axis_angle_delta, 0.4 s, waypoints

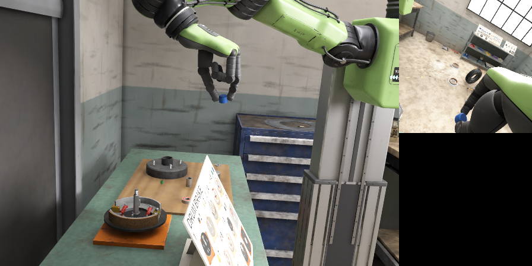R 410 -534 1294, -5 18 -98, 30 94 16, 5, tips 15 32 124, 16 60 126, 7 44 68, -10 41 60. Base. Camera 1126 -637 1380, -97 8 -22, 7 100 6

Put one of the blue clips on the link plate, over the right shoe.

position: -7.4 -5.5 -6.1; rotation: 0.22 0.45 -0.86 26.1; gripper: 0.0; thumb: 0.0 0.6 -0.2; index: 0.1 -0.6 -0.1; middle: 0.0 0.0 0.0; ring: 0.0 0.0 0.0
base: 0.0 0.0 0.0
